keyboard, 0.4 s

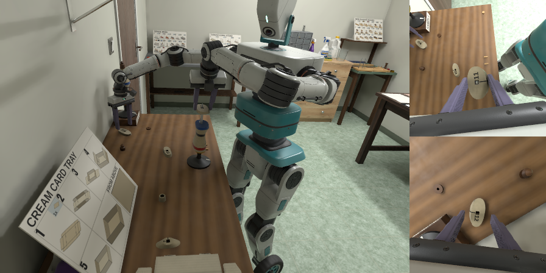R -389 616 1195, 0 100 0, -60 0 -80, 68. L 18 390 960, -7 92 38, 99 1 17, 52. Base. Camera 667, 3 48 88, 100 -7 0

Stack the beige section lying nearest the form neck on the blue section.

R> f26 w1 L> f40 x10
